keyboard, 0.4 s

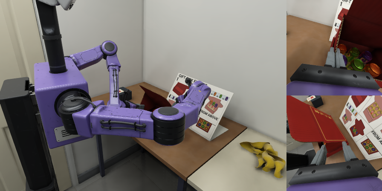R 190 486 882, -24 71 66, 94 0 34, 52. L -5 582 1052, 69 34 64, 69 -5 -72, 6. Base. Camera 1565, 0 43 90, 100 -1 0

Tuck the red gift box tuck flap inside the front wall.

R> a40 r43 w58 q12 z8 L> x6
